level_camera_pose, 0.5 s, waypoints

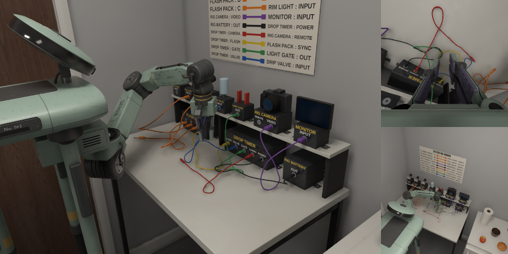R 35 450 1033, 6 99 15, -95 1 32, 22. Base. Camera 630, -2 37 93, 100 6 0
R509613508506599515405501532022 B500500500

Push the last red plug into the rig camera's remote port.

R490634526497600509405500469022
